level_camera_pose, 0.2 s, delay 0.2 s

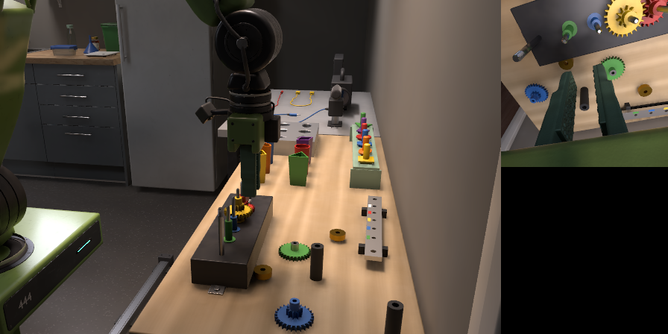R 0 300 717, 0 100 0, 20 0 98, 21. Base. Camera 426, 0 33 94, 100 0 0
R500575429500600500520500598021 B500500500

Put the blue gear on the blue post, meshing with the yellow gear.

R508581406500600500520500598038
